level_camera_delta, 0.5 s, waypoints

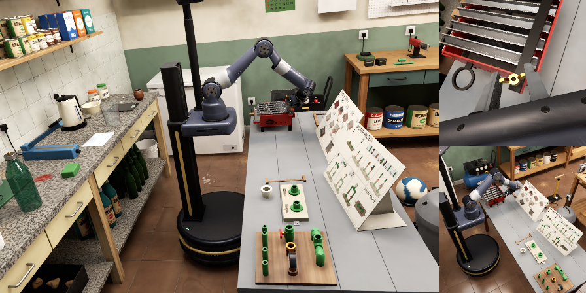R 364 746 1973, -32 71 63, 89 0 46, 35. Base. Camera 914, -5 44 90, 99 10 0

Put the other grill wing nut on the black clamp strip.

R499520500500500500466 B500500500
